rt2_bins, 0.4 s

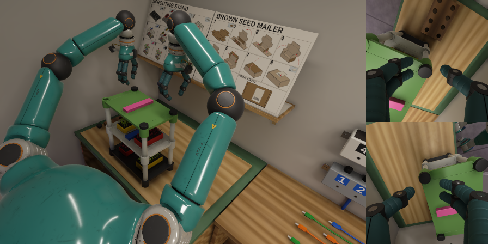R 487 -51 400, -1 1 -100, -86 51 1, 39, tips 0 -29 145, 12 28 147, -12 28 146. L 582 213 358, 1 1 -100, 100 5 1, 43, tips 0 31 145, 12 -30 147, -12 -30 147. Base. Camera -160 -345 768, 77 30 -57, 41 -91 8

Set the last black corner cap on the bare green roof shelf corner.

0 128 128 128 128 128 128 176 128 128 128 128 128 128 128 128 128 129 182 85 128 128 158 167 128 128 128 128 128 128 128 128 128 128 128 128
